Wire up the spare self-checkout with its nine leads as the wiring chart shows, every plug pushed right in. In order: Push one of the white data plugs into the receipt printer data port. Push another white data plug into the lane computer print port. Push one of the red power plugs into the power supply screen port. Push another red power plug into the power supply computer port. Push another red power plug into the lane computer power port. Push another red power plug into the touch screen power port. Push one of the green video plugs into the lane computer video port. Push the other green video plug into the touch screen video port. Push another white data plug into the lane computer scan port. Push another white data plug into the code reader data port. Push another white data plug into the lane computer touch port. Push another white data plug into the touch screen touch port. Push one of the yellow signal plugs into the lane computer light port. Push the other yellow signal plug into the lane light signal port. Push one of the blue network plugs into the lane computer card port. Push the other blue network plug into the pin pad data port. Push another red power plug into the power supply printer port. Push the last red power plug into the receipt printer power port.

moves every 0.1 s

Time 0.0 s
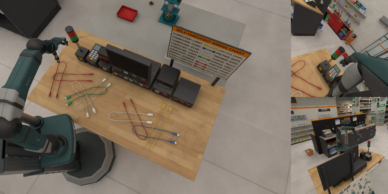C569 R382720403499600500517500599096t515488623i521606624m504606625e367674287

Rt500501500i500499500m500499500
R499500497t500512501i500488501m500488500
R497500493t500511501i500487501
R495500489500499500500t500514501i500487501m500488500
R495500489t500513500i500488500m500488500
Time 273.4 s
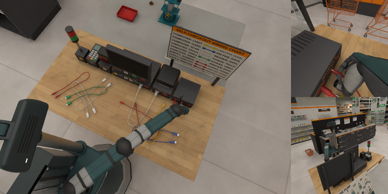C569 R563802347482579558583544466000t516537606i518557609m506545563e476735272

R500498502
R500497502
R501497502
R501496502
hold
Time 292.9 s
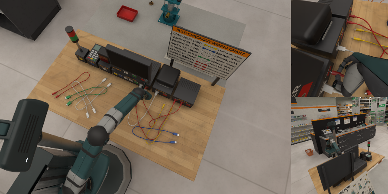C569 R500801376475569568566563460001t518534607i521555608m506546562e448710282

R500502501
R500502501
R500502501
R500502501
hold
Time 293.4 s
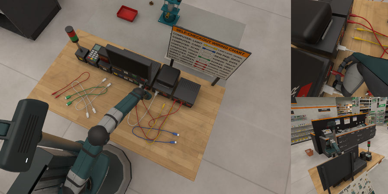C569 R500802376475569568566564460001t518534607i521555608m506546562e448711283

R501500500t502510495
R502498500t503513494i501488492
R501498501t503515492i501486490
R500499501t503513493i501488492
R498501502t503515492i503487491
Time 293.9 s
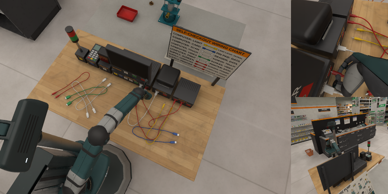C569 R500801376475569568566564461001t518534607i519555608m506546562e448711283

R498500502500499500500t503517491i503485490
R500500502t503519489i503483488
R502500501500500500500t503520488i504482487
R502500502t503521487i504481486
hold
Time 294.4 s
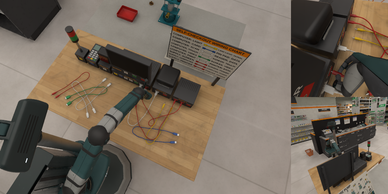C569 R500801377475569568567563461001t518535606i519555608m506546562e448711283

R501499502
R501499502
hold
hold
Rt505527481i506476479
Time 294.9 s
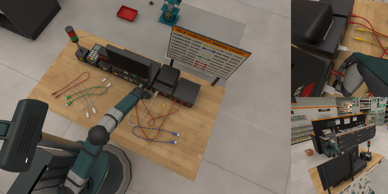C569 R500801377475569568567563461001t518535606i519555608m506546562e448711283

R502498502t505528480i506475478
Rt505529479i507474477
R502498503
R503498505
R503498506
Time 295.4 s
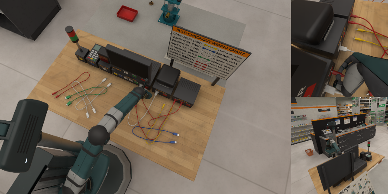C569 R501801377475569568566563461000t517535607i519555608m506546562e449712283

R503499506
R503499507
R504498508
R504498509
R504499509
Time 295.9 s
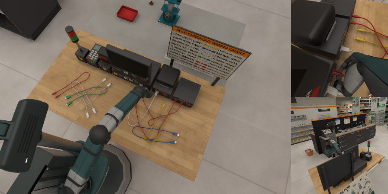C569 R501801379475569568566564460000t516536606i519555609m506546562e449713284

R503498507
hold
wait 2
R502499504t503516491i504484490
R501499502t500499500i500499500
Rt500498500i500502500
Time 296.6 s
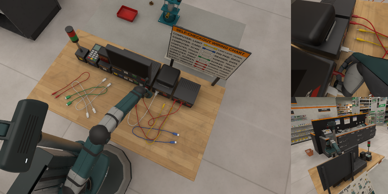C569 R502801379475569568566564461000t516535606i518556609m506546562e449713284

R500500502t500496500i499504500
Rt501492500i499509499m500499503
R500500499t501492501i499509499m500498507
R502495496t501498500i499506499m500498507
R503491492500501500500i500501500m500499507
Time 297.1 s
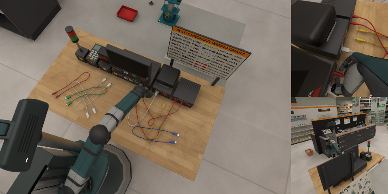C569 R502800379475569568567563461013t517527607i517566608m506544568e449713284

R500489486m500500506
R496489482500501500500t501502500i500498500
R494491482t501501500
R494494485
R496497491
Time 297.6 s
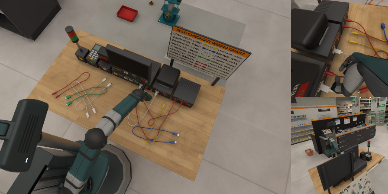C569 R500796371476569569566563460009t518530607i517564608m506543574e447705278

hold
hold
hold
R497493494t500497500i500502500
R495487487
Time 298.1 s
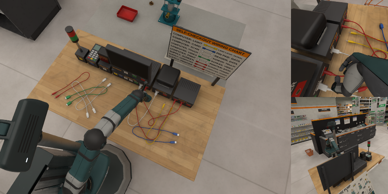C569 R500795370476569568566563460009t518530607i517565608m506543574e446703277

R497482477502498496500
R500483469504495492500
R505487467506492488500
R509492468506490486500
R511495470505491485500
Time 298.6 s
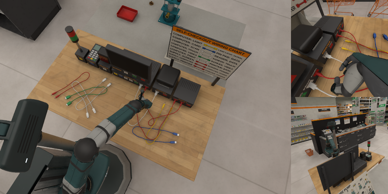C569 R501787356479567571579555472013t518527607i518566608m506544574e442691265

R510495472505492485500
R507496478504494488500
R505498485502496492500
R503499493
R502499497500500499500
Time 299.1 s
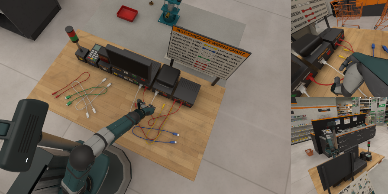C569 R504786346484566573590541482013t518527607i518566608m506544574e440687258

hold
hold
B499500500
B491500501
B476500501
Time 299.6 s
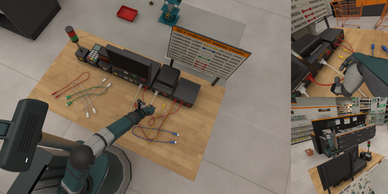C569 R504786346484566573590541482013t518527607i518566608m506544574e439687258

B460500501
B450500500
R499500500 B449500500
B456500500
B469500501
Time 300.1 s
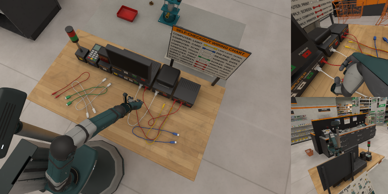C569 R482786356484566573590541482013t518527607i518566608m506544574e418687268

hold
hold
hold
hold
hold
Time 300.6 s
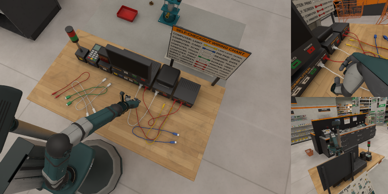C569 R479786358484566573590541483013t518527607i518566608m506544574e415687270

hold
R501500499
R501503496501499497500
R502507491501497494500
R503512484501496491500
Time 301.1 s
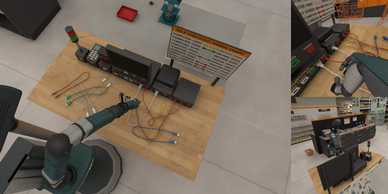C569 R480787356485566574592537485013t518527607i518566608m506544574e416687269

R504515479502495488500
R505518476502495485500
R506519475502495483500
R506519476501495483500
R505517477500496485500
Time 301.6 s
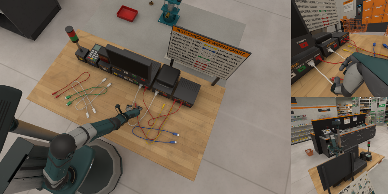C569 R483796345496567574599512494013t518527607i518566608m506544574e420688269

R504513483500498489500
R503508488500499492500
R501504494
hold
R500500499500500500500
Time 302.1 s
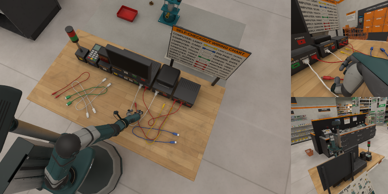C569 R484800339502567574600500497013t518527607i518566608m506544574e423690270

hold
R500500500
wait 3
R500502506500499500500
R501505514500498500500
R501508523499496500500
R502510527499496500500
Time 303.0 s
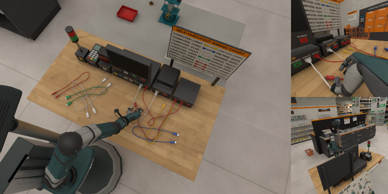C569 R485802345500567574600500500013t518527607i518566608m506544574e424693273

R501510523499496500500
R501510516
R500510508
R500512504
R500512501
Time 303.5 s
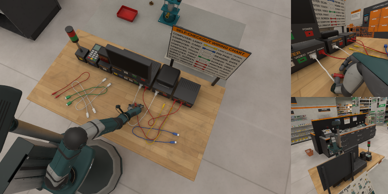C569 R485808352497568573600500503013t518527607i518566608m506544574e427698278

R500511500
R500507499m500500501
Rt499500500
Rt498500500m500500502
Rt497500500
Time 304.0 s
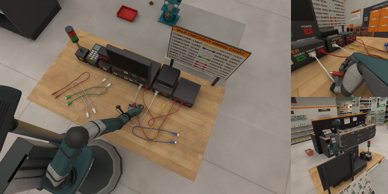C569 R485809352498568573600500503013t519527606i518566608m506543573e428699279

R499505500m500500503
Rt498505500i500495500m500500502
hold
Ri500495500
R499505500500500500500i501495500
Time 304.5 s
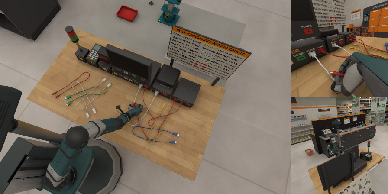C569 R485809352498568573600500503007t519530606i518562608m506543573e428699279

Rt498498500i500495500
Ri500495500m500500501
Ri500495500
Ri500495500
R499505500i500495500
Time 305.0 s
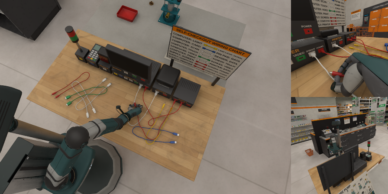C569 R485809352498568573600500503004t519529606i519555608m506543573e428699279

Ri500499500
Rt499506498i501495496m500501500
Rt500513495i503489492m500500498
Rt500517493i503485490m500500497
Rt500516492i503485491m500500497
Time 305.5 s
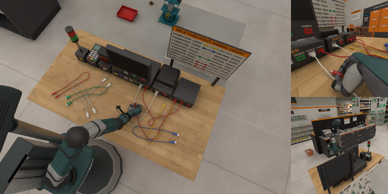C569 R485810352498568573600500504001t520533606i519554607m506543571e428700279

Rt500516492i504484491m500500497
Rt500516491i504483490m500500497
Rm500500497
Rt500517490m500500497
R499503501
R500496501i504482489m500500497
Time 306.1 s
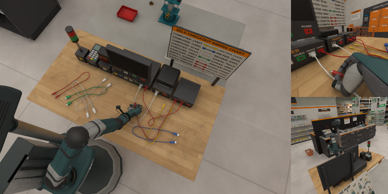C569 R485809352498568573600500503000t520534607i519554608m506544566e428699279

R500486501500500501500
R501473503500502505500t500515491i504483489m500501497
R502466505500504509500t499512494i503487492
R503467509500506513500t499509495i502489494m500501498
R503472511500508516500t499508495i502490494m500501499
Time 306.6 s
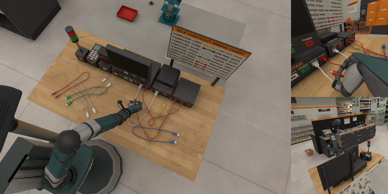C569 R486796355493567574599514497001t519533607i519554609m506545563e422692274

R503474512499509517500
R503474512498509517500t500510494i502488493
R503474512498510517500t500512493i502486491
R503474511498510516500t500514492i502485490
R503474511497511515500t501515491i504484489
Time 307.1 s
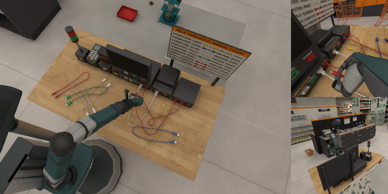C569 R487783361486566574588542479001t519533607i519553609m506545562e418689272

R503475512497511515500t501517490i504482488
R504478515497511514500t501518489i504482487
R506483518497509512500
R508493522497506508500
R510502524
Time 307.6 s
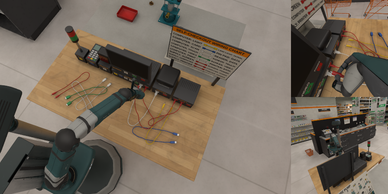C569 R490775370483567573573558464001t519533607i519553609m506545562e421693276

R510507522500500501500
R508507517
R504505509t501516490i504483489
Rt501515491i504485490
R500500500t500510494i502488493
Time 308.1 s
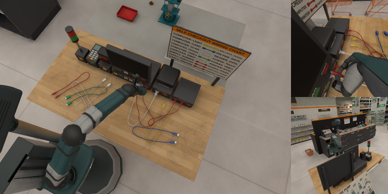C569 R493777376483566573573558464001t519533607i519553609m506545562e424699282

Rt500508495i502490494
hold
R500500500t500509495
hold
R500500500499500501500t500510494i501488493
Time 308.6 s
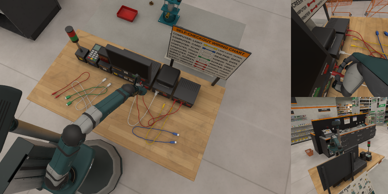C569 R493777376483566573573558464001t519533608i520554609m506545562e424699282

R502499502497500502500
R504499504496500503500t500511493i501488492
R505498505495500504500
R504499504495500504500t501511494
R503499504
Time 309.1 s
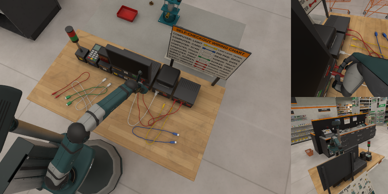C569 R494777378479571568570559460001t519533608i520553609m506545562e427704285

R501500503499500501500
R500501502
R500501501
R500501501
R500501500
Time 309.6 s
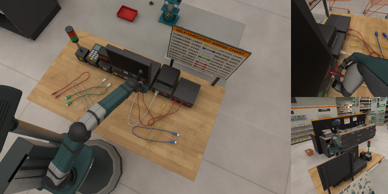C569 R495777379478571567570560460001t519533608i520553609m506545562e428705286

R500502500
R501502500
R501502501t501512493i501487492
Rt501511494i501488493
R501500500
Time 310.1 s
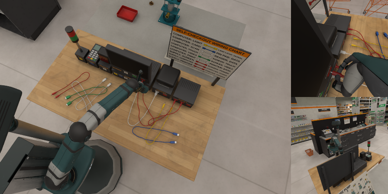C569 R495778379479571567570559460001t518533608i520553609m506545562e428706287

R502499500t502513492i502486491
R501499501t502515491i503484490
R499500502t503517489i504483488
R498500502t503519488i504481487
R498500502500499500500t503521486i505480485
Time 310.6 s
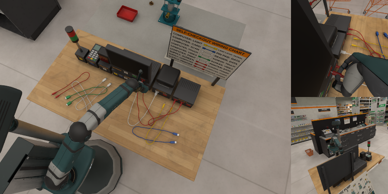C569 R495778379478571568570560460001t519533607i519553609m506545562e428706287

R500500502t503522486i505479484
R502500501
R502499502
hold
hold
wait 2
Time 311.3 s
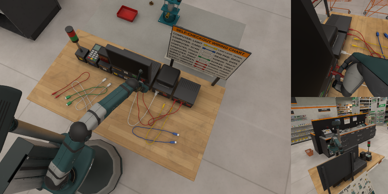C569 R495778380478571567570559460001t519534607i519553609m506545562e428706287

R502500502t504527480i507474477
Rt504529478i507473475
hold
R502500503
R503500505
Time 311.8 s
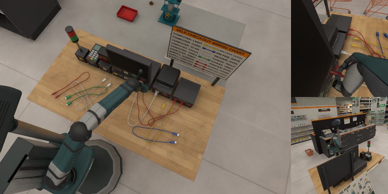C569 R495778380478571567570559460000t518534607i519554609m506545562e428707287

R503500506
R503500507
R503499507
R504499508
R504500509
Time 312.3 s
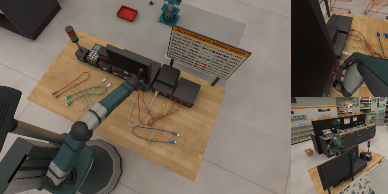C569 R496777382478571567570559460000t517535607i519554609m506545562e429708288

R503500508
R503500507
hold
R503500507
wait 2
R502500504t503516491i504483489
